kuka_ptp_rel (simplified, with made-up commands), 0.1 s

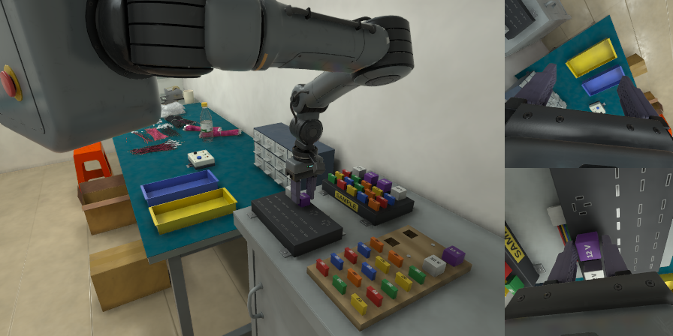R joints 82 30 -114 89 -63 -6 83, 481 -180 65, 0 0 -100, -91 42 0, 40. L joints 149 41 -121 139 -65 36 -152, 320 184 415, 0 0 -100, -42 91 0, 94. Torso joints 724. Base. Camera -226 -577 550, 69 57 -44, 62 -78 -3

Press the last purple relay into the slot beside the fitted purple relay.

R: PTP_REL {A1 0.62, A2 0.54, A3 0.30, A4 0.82, A5 -0.65, A6 0.20, A7 0.22}
